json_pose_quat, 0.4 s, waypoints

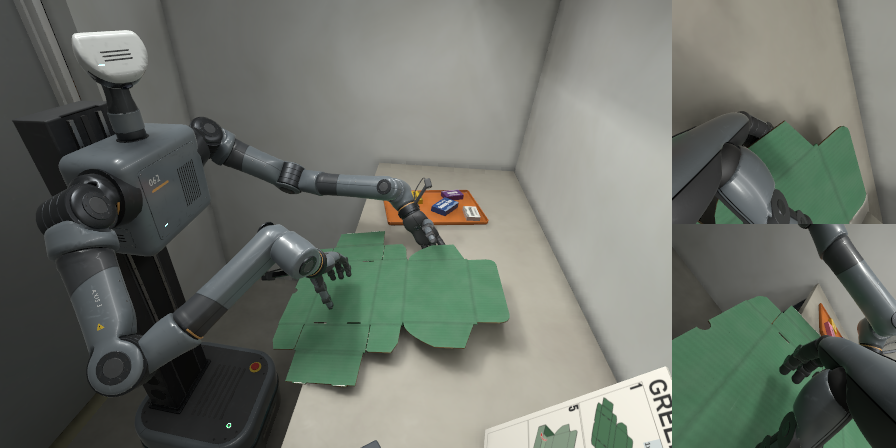R 527 -50 895, 32 6 -95, -3 100 5, 79, tips 17 -1 124, 28 94 125, 6 95 125, -17 95 121. L 787 113 926, 32 -95 -5, -50 -21 84, 72, tips 17 -2 123, 28 -92 125, 6 -91 125, -17 -91 121. Base. Camera 678 -671 1483, -18 83 -53, 98 20 -3
{"right": {"position": [0.527, -0.050, 0.895], "rotation": [0.162, -0.009, 0.986, 0.029], "gripper": 0.079, "thumb": [0.017, -0.001, 0.124], "index": [0.028, 0.094, 0.125], "middle": [0.006, 0.095, 0.125], "ring": [-0.017, 0.095, 0.121]}, "left": {"position": [0.787, 0.113, 0.926], "rotation": [0.620, 0.720, -0.090, 0.299], "gripper": 0.072, "thumb": [0.017, -0.002, 0.123], "index": [0.028, -0.092, 0.125], "middle": [0.006, -0.091, 0.125], "ring": [-0.017, -0.091, 0.121]}, "base": [0.000, 0.000, 0.000]}

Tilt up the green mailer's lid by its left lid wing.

{"right": {"position": [0.587, -0.045, 0.878], "rotation": [0.170, -0.010, 0.985, 0.029], "gripper": 0.080, "middle": [0.006, 0.094, 0.125]}, "left": {"position": [0.787, 0.113, 0.927], "index": [0.027, -0.091, 0.124], "middle": [0.006, -0.090, 0.125]}}
